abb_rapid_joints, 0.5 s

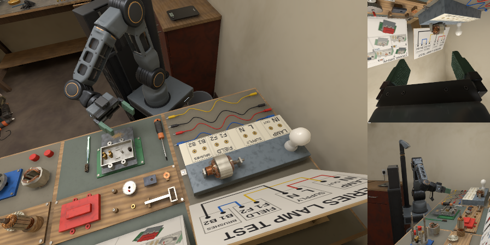R joints 86 -3 126 72 84 55, 256 -297 177, 94 14 -32, -16 99 -4, 94. Torso joints 311. Base. Camera 677 -396 643, -42 40 -82, 76 65 -8
MoveAbsJ [86.4,-3.1,125.8,71.6,83.7,55.1], vmax, fine, tool0;
g_MoveTo 94.0;
Set_torso [311.3];
Set_base [0.0,0.0,0.0];

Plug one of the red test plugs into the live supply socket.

MoveAbsJ [62.2,-20.9,132.9,69.3,68.7,67.0], vmax, fine, tool0;
